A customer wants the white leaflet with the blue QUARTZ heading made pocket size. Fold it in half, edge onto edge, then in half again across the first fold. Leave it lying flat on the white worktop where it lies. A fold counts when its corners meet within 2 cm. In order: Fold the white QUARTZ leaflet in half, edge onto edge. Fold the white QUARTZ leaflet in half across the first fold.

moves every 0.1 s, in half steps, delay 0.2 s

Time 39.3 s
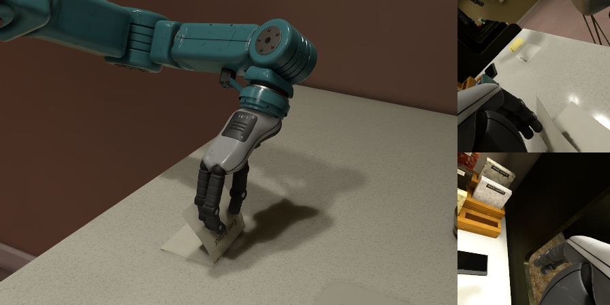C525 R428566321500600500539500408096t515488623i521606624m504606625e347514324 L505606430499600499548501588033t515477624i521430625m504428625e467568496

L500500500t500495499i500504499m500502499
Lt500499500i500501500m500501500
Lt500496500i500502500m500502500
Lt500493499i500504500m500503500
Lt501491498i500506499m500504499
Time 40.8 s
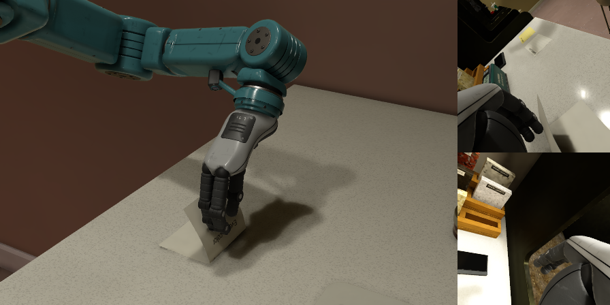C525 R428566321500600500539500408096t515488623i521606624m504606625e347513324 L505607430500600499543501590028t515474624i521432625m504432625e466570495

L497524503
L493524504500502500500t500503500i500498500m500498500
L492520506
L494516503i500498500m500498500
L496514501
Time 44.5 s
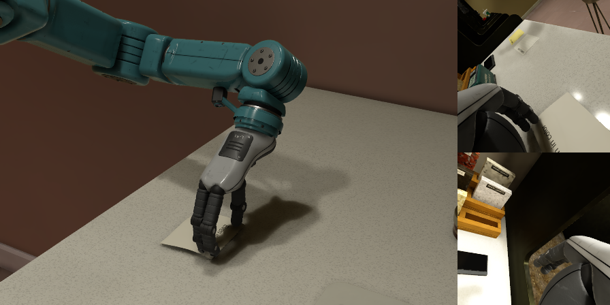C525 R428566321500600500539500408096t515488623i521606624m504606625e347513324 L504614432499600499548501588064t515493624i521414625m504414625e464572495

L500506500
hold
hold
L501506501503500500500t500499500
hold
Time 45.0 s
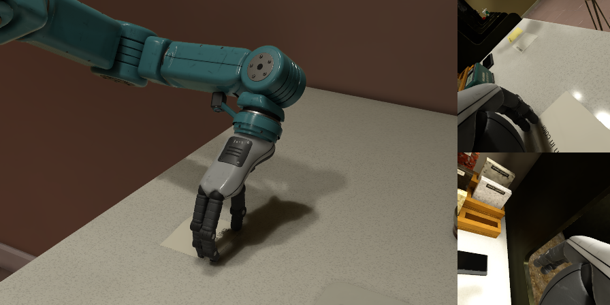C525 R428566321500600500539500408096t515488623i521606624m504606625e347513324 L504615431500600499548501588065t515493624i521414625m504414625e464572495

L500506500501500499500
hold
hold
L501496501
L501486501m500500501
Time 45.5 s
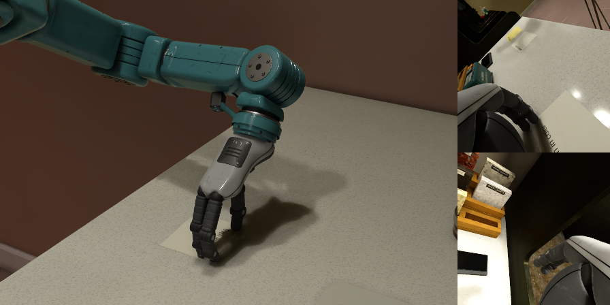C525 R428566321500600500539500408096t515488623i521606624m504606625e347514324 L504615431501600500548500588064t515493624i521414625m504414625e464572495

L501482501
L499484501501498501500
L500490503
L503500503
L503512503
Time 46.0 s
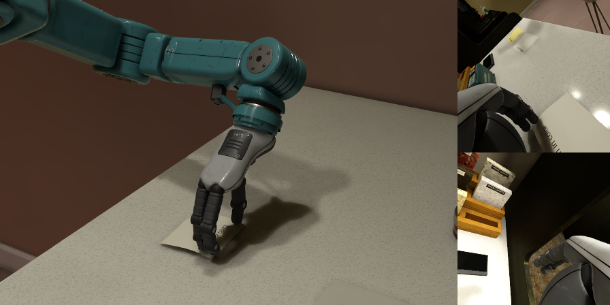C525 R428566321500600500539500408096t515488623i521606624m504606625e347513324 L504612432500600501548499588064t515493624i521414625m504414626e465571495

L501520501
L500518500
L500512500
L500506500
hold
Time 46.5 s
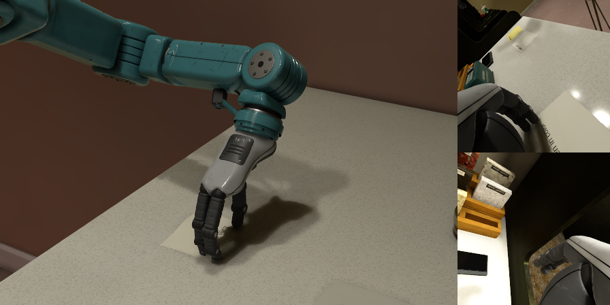C525 R428566321500600500539500408096t515488623i521606624m504606625e347513324 L505615432500600501548500588064t515493624i521414625m504414625e464572495

L501506501
Lm500499500
hold
hold
L500506500500500500500
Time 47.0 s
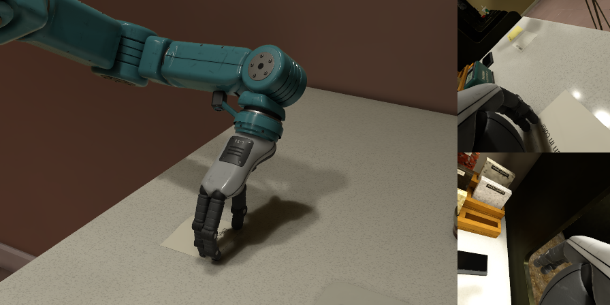C525 R428566321500600500539500408096t515488623i521606624m504606625e347514324 L505615432500600500548500588064t515493624i521414625m504414625e464572495

Lt500498500i500503500m500502500
Lt500496500m500501500
L501506501t500491500i500506500m500502500
Lt501487500i500508500m500503500
Lm500503500
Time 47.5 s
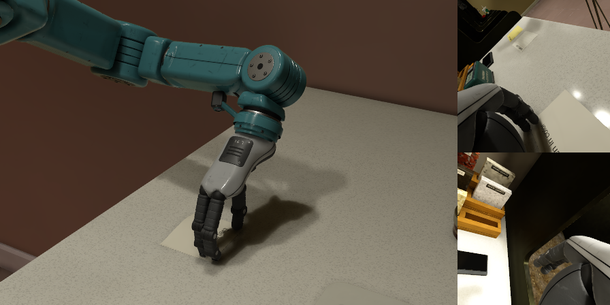C525 R428566321500600500539500408096t515488623i521606624m504606625e347514324 L504615432500600500548500588063t515493624i521415625m504415625e464572495

Lt501489499i500507500m500504500
Lt501490499i500506500m500505500
L499504501t500491499i500507500m500505500
L500502503t500493499i500507499m500505500
L501500501t500494499i500507499m500505500
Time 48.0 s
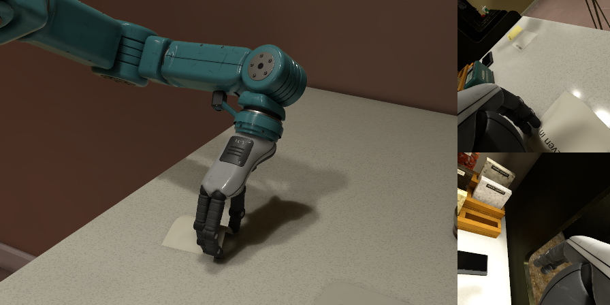C525 R428566321500600500539500408096t515488623i521606624m504606625e347514324 L505615432500600500548500588045t516481624i521422625m504420625e464572495

L500498500t500495500i500506500m500505500
L500496500t500495500i500505500m500504500
L500496500t500495500i500504500m500504500
L500496500t500495499i500504499m500505499
L500496500i500504499
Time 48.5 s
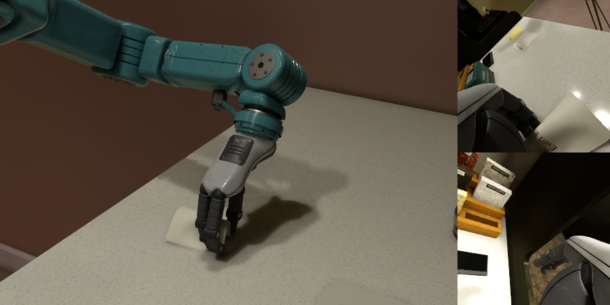C525 R428566321500600500539500408096t515488623i521606624m504606625e347513324 L505615432500600500548500588028t516472623i521431625m504427625e464572495

L500496500t500496499i500504499m500504499
hold
L500498500t500497500i500503500
L500496500m500502501
Lt500497500i500503500
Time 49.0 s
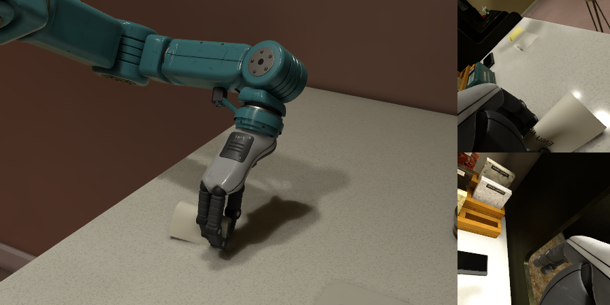C525 R428566321500600500539500408096t515488623i521606624m504606625e347513324 L505614432500600500548500588017t516467622i521436624m504433624e464572495

L500498500m500503501
L500498500t500497500i499503500m500503500
L500496500t500497499i499503499m500503499
Lt500497499m500503499
L500498500i500503500
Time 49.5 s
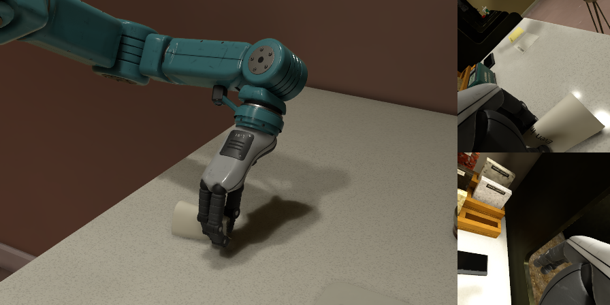C525 R428566321500600500539500408096t515488623i521606624m504606625e347513324 L505613432500600500548500588011t516464622i521440624m504436625e465572495

Lt500498500
hold
Lt500498500m500501500
Li500502499m500502500
Lt500498499
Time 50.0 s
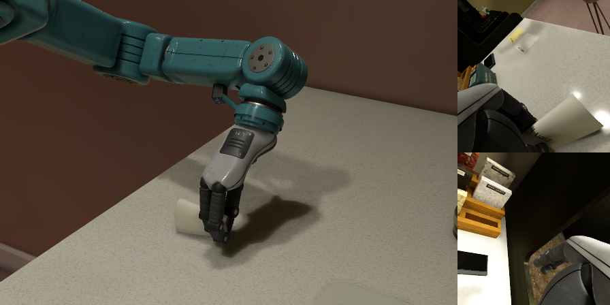C525 R428566321500600500539500408096t515488623i521606624m504606625e347513324 L505613432500600500548500588004t516460622i521443624m504439624e465572495

Li500502499
Lt500498500m500501500
hold
hold
Li500502500m500501500
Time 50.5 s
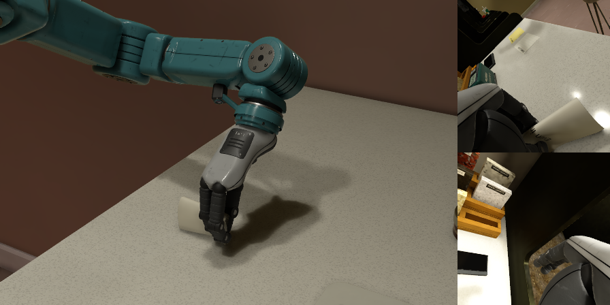C525 R428566321500600500539500408096t515488623i521606624m504606625e347513324 L505613432500600500548500588001t516459622i521444623m504441624e465572495

Lt500498499
L499498499496500501500
L497492494487500507500i500503499m500501500
L496486490478500512500
L493486487468500516500
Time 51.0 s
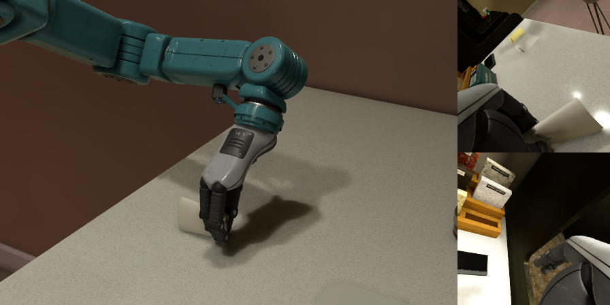C525 R428566321500600500539500408096t515488623i521606624m504606625e347513324 L504613432499600499548501588000t516459622i521445624m504442624e464572495

L491488486462500519500i500502500
L491496486458500523500
L494502486457500525500
L496504487462500519500t501497500m500501500
L496504493472500515500
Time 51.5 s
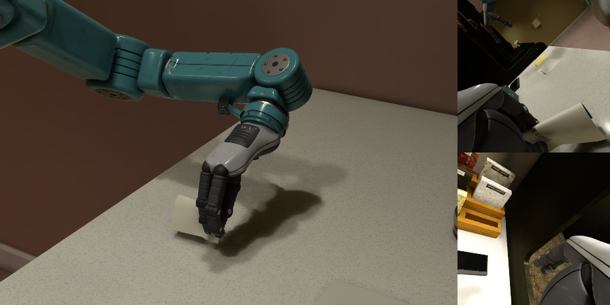C525 R428566321500600500539500408096t515488623i521606624m504606625e347513324 L502609428484594470545534583000t515459622i521445624m504442624e462579492

L500506500486500509500i500503499
L503510508t500496499m500502500
L507512513501500499500t500498499m500501500
L509514517503500497500t500499500i500502500
L509512517507500496500t500501500i500501500
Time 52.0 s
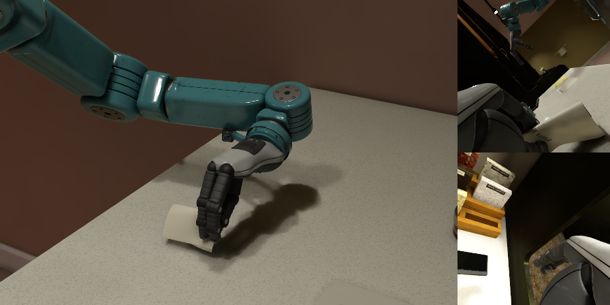C525 R428566321500600500539500408096t515488623i521606624m504606625e347513324 L501610426473583451539556573000t516458622i521445624m504443624e461584487

L509510514510500496500t500502501m500499500
L506508511513500493500t500502501i499500500
L504506510515500493500t500502501i500499500m500499501
L504504510520500491500t500502501
L504502507522500488500t500504501i500496501m500498501
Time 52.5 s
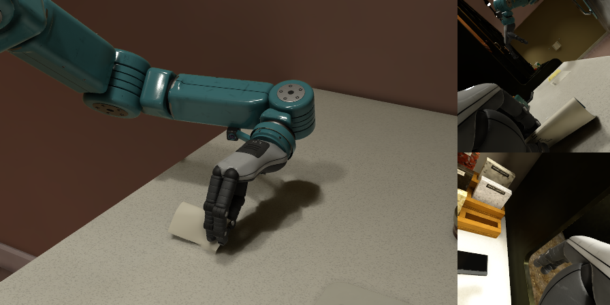C525 R428566321500600500539500408096t515488623i521606624m504606625e347513324 L503614430477587456541549576002t515461623i521445625m504443624e462582488

L503502503527500484500t500505500i500496500m500498500e503474520
L501502501531500483500t500505500i500496500m500497500
L500500500535500481500t500506500i500497500m500497500
L499500499537500483500t500507501i500497501m500497500
L499500499532500484500
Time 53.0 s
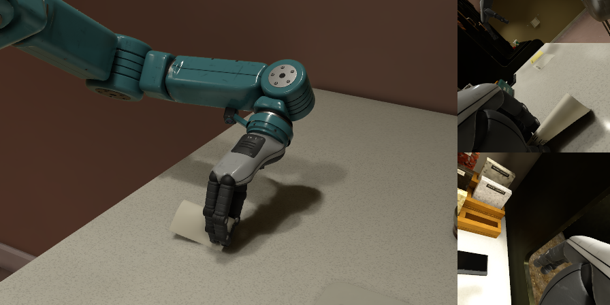C525 R428566321500600500539500408096t515488623i521606624m504606625e347514324 L505615432488597477546526585009t515464624i521441625m504440625e462577493

L499500499525500485500t500504500i500496500m500497500
L500500500517500491500t500502500m500497500
L503500503m500497500
L503500506503500500500t500503500i500496500m500496500
L503500506501500499500
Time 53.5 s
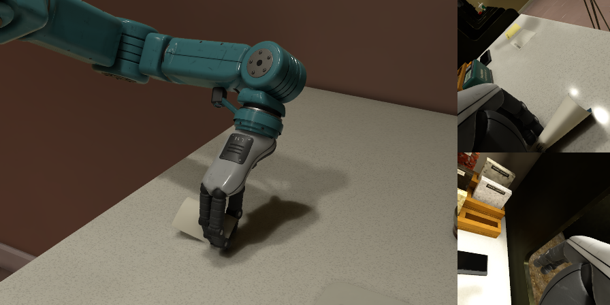C525 R428566321500600500539500408096t515488623i521606624m504606625e347514324 L505615433502600503548496588021t515472624i521436625m504436625e465571495

L503500506501500499500t500505500i500495500m500495500
L503500506501500499500t500502500i500497500m500498500
L504500507t500505500i500495500m500495500
L503500506501500499500t500503500i500497500m500497500
L501500504t500506500i500495500m500495500
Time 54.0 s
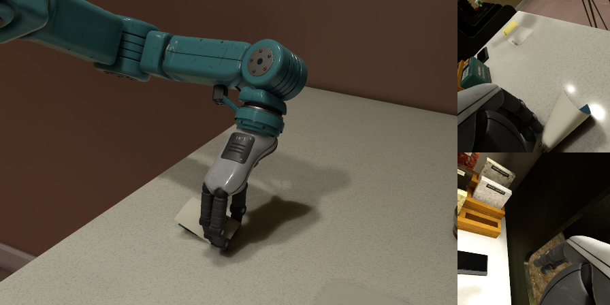C525 R428566321500600500539500408096t515488623i521606624m504606625e347514324 L506615435503600505548494588031t515476624i521430625m504430625e465570495

hold
L501500501i500497500
Lm500499500
L500500500
hold
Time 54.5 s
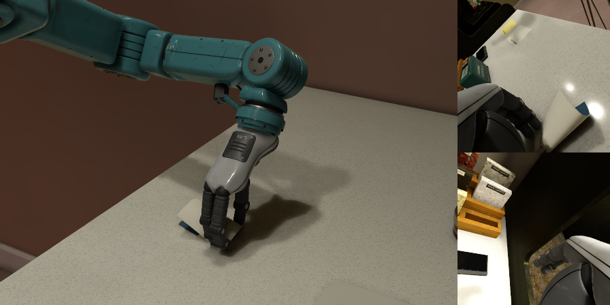C525 R428566321500600500539500408096t515488623i521606624m504606625e347514324 L507615436503600506548493588042t515482624i521425625m504425625e465570496

L500498500
L500490500
L499482499499500501500
L499474499497500503500
L500470500
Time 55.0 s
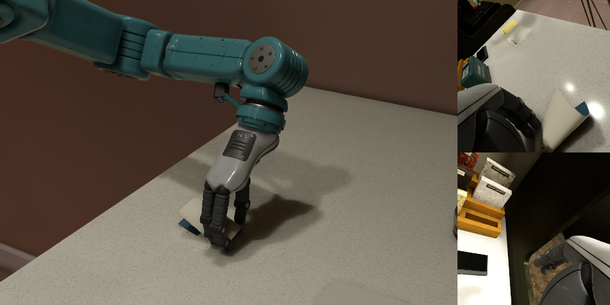C525 R428566321500600500539500408096t515488623i521606624m504606625e347514324 L507614436503600506548493588042t515482624i521424625m504425625e465570496

L500470500496500501500
L500472500496502501500t500498500i500501500
L500476503497510503500t500499500m500501500
L502478507497522503500i500501500m500501500
L500480511497538503500t501496500i500503500m500502500
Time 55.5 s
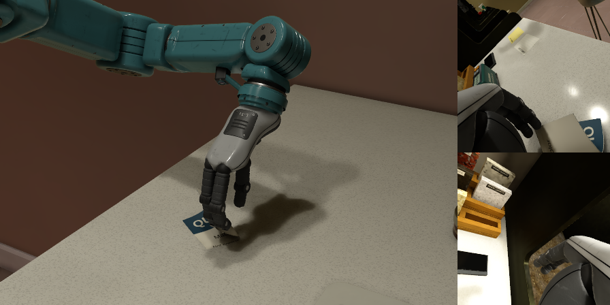C525 R428566321500600500539500408096t515488623i521606624m504606625e347514324 L506606435502600502549497587041t515481624i521425625m504425625e466568496

L500482514499548501500t500499500i500502500
L500486514499552501500t500496500i500502500
L500492514499554501500t500501500e534472488
L499496513499554501500t500500501
L497500511500552500500t500499500
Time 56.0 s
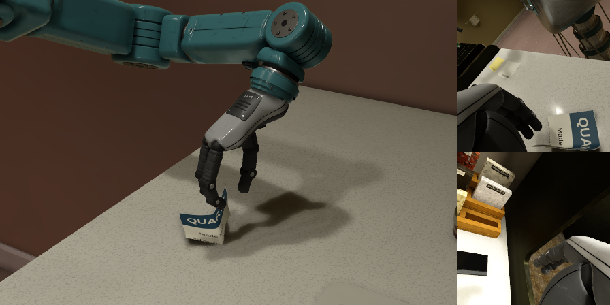C525 R428566321500600500539500408096t515488623i521606624m504606625e347514324 L506601438500600500575499566037t515479624i521427625m504427625e473565493

L499500510500554500500t500499500m500501500
L499502510501558501500t500498499
L497502511501560501500t500500499i500501500m500502500e528466488
L497502511500560500500t500499500i500501500m500501500e525452494
L497502511500558500500t500496500i500503500e524452493
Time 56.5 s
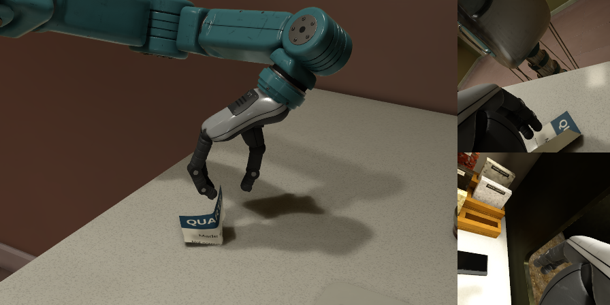C525 R428566321500600500539500408096t515488623i521606624m504606625e347513324 L506601441499600500598501521035t515478624i521428625m504428625e480560489

L499502510500558500500t500499500i500501500m500501500e521460490
L499504510500554500500t500498500i500502500m500502500e517464491
L499504507500546500500t500501500i500501500m500501500e514472491
L499504504500528500500m500501500
L500502500499512499500
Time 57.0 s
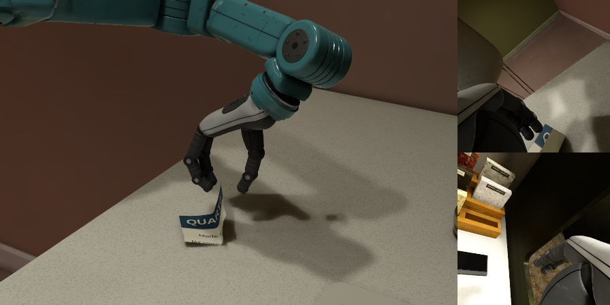C525 R428566321500600500539500408096t515488623i521606624m504606625e347513324 L505602444499600500595501468031t515475624i521430625m504429625e486548487

hold
Li500499500
hold
hold
L508498497503486500500t500498500i500502500m500502500
L517496497503470500500t500497500m500501500
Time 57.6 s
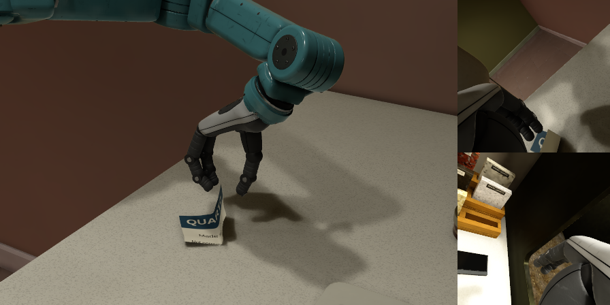C525 R428566321500600500539500408096t515488623i521606624m504606625e347514324 L505602445500600500590500456031t515476624i521430625m504430625e487547487

L524496495500462500500t500499500m500502500
L524496495499458499500t500499500m500501500e499516499
L521496495500458500500t500495499i500503499m500502499e494522500
L517498494500462500500t500496500i500504500m500504500e497512500
L510502493500468500500t500498500i500502500m500501500
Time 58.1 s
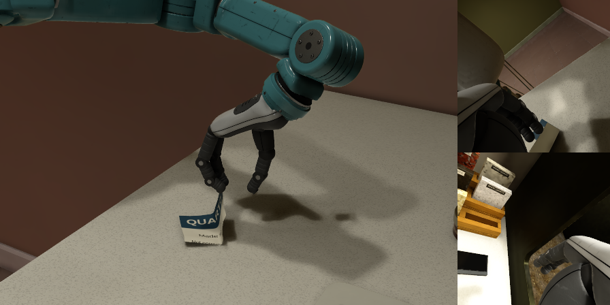C525 R428566321500600500539500408096t515488623i521606624m504606625e347514324 L510601444500600500599500484027t515474624i521432625m504432625e487550486

L503504494500472500500t500501501i500500501
L503506494500476500500t500501500m500499500
L501510496500478500500t500497499i500503499m500502499
L501514496500484500500t500498500i500503500m500502500
L499514496500490500500t500497501i500504500m500504501
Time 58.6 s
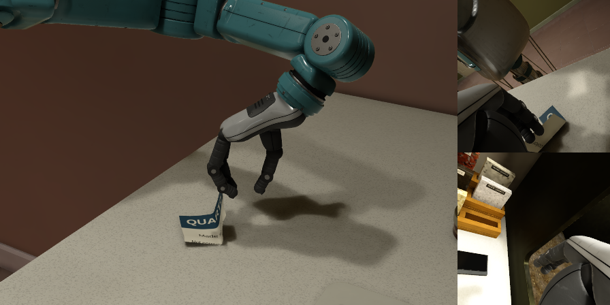C525 R428566321500600500539500408096t515488623i521606624m504606625e347514324 L512602442499600500600501509023t515472624i521434626m504434625e486551486

L491514497500494500500t500501500i500499500m500499500
L482514496t500495499i500503499m500501500e487518507
L476510496t500499500i500501500m500501500e483526509
L472506495t500495500i500504500m500503500
L469508495t500493498i500505499m500504499
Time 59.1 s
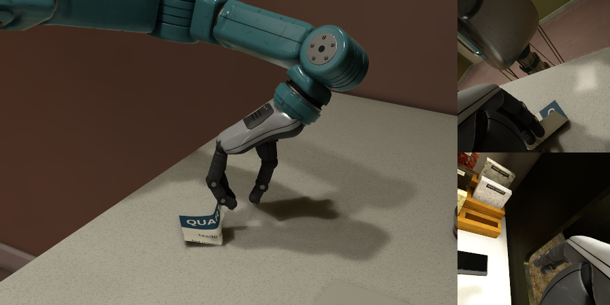C525 R428566321500600500539500408096t515488623i521606624m504606625e347513324 L510606441499600501598501518017t516469624i521437625m504436625e484553488

L467510493t500501500i500499500m500501500
L469512495
L472514495i500497501
L477518495
L482518496
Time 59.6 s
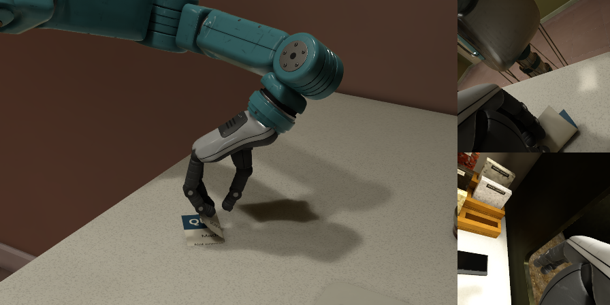C525 R428566321500600500539500408096t515488623i521606624m504606625e347514324 L502608440499600501598501518011t515466624i521440625m504439625e480557490

L490510499
L497504500
hold
hold
L496506499500496500500
